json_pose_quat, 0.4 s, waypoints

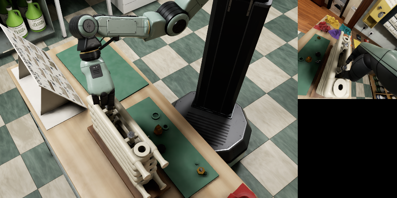R 678 -300 269, 0 0 -100, 75 66 0, 18, tips 19 30 148, 20 80 150, 8 54 75, -14 51 67. Base. Camera 1227 77 1126, -56 -23 -79, -38 93 0
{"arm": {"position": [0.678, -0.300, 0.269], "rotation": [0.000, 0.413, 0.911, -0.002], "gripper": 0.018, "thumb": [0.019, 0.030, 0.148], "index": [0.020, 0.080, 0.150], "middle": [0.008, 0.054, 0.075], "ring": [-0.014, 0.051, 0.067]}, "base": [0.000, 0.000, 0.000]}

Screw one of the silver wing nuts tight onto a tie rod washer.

{"arm": {"position": [0.658, -0.292, 0.269], "gripper": 0.020, "thumb": [0.020, 0.029, 0.148], "index": [0.020, 0.081, 0.149], "middle": [0.008, 0.053, 0.076]}}
